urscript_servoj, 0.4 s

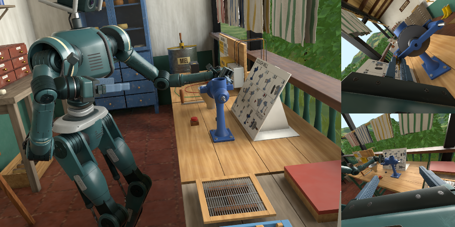R joints 4 31 45 122 -74 89 -36, 380 -324 356, 60 79 -14, 80 -60 1, 110. L joints 34 26 -2 59 -68 78 -143, 595 241 200, 39 -92 0, -49 -21 -85, 13. Torso joints 439. Base. Camera 880 -1110 560, -37 87 -33, 93 36 -11
servoj([0.0734, 0.5342, 0.7806, 2.1248, -1.2922, 1.5529, -0.6316]) # right
rq_move(0) # right
servoj([0.5863, 0.4572, -0.0342, 1.0383, -1.1942, 1.3686, -2.4895]) # left
rq_move(225) # left
set_torso([0.439])
set_base([0.000, 0.000, 0.0000])

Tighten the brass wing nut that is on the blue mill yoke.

servoj([0.5908, 0.4585, -0.0367, 1.0321, -1.1973, 1.3789, -2.5059]) # left
rq_move(144) # left
set_base([0.000, 0.000, 0.0001])
